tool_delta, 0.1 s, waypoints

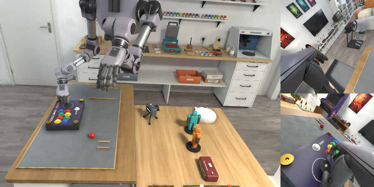R -450 773 1188, 1 100 0, 30 -1 -95, 18, tips 15 24 108, 23 68 109, 5 45 65, -12 42 57, -28 39 52. L -103 361 742, 0 100 0, 40 0 92, 96, tips 15 12 123, 26 -105 124, 5 -106 125, -16 -106 122, -40 -102 103. Base. Camera 1723, 3 48 87, 100 -7 0

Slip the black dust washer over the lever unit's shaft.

R500500502501499501485t500502499i500497498m500500500r500499501l500500500 L500500500 B500500500
